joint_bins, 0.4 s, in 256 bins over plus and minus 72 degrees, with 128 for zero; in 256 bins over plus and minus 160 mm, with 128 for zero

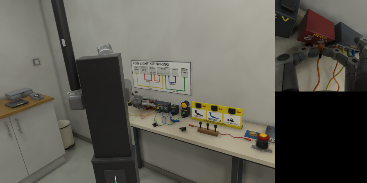R joints -15 79 -13 93 95 -44 50, 645 -167 41, 35 -71 -61, -47 -70 54, 4, tips 0 -16 158, 30 94 176, 0 11 161, -30 94 176. Torso joints 983. Base. Camera -985 -242 733, 95 9 -31, 6 -99 -10

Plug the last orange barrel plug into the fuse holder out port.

129 128 128 127 128 129 127 0 128 130 127 128 129 127 128 125 127 128 128 128 128 128 128 128
